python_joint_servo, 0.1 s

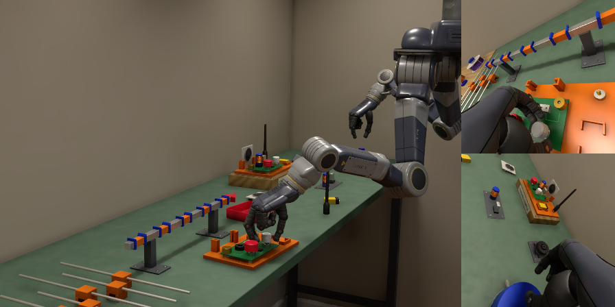R joints 85 45 -55 93 74 -97 -55, 403 -401 139, 0 0 -100, 70 71 0, 17, tips 15 25 124, 15 70 126, 6 43 74, -10 40 66, -21 39 59. L joints 91 30 -31 79 33 -70 -26, 325 644 47, 4 1 -100, -82 -57 -4, 33, tips 15 -22 124, 22 -70 125, 5 -70 125, -10 -41 59, -22 -40 54. Torso joints 621. Base. Camera -279 1996 533, 45 -87 -19, -89 -46 1
right.servo_j([1.491, 0.788, -0.963, 1.615, 1.285, -1.689, -0.964])
right.gripper.move(0.017)
right.move_thumb(0.015, 0.025, 0.124)
right.move_index(0.015, 0.070, 0.126)
right.move_middle(0.006, 0.043, 0.074)
right.move_ring(-0.010, 0.040, 0.066)
right.move_little(-0.021, 0.039, 0.059)
left.servo_j([1.595, 0.525, -0.536, 1.378, 0.577, -1.213, -0.458])
left.gripper.move(0.033)
left.move_thumb(0.015, -0.022, 0.124)
left.move_index(0.022, -0.070, 0.125)
left.move_middle(0.005, -0.070, 0.125)
left.move_ring(-0.010, -0.041, 0.059)
left.move_little(-0.022, -0.040, 0.054)
torso.move(0.621)
base.move(0.000, 0.000, 0.000)

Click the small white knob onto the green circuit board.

right.gripper.move(0.016)
right.move_index(0.015, 0.070, 0.125)
left.gripper.move(0.034)
left.move_index(0.023, -0.071, 0.125)
left.move_middle(0.006, -0.071, 0.125)
left.move_ring(-0.010, -0.041, 0.064)
left.move_little(-0.021, -0.040, 0.057)
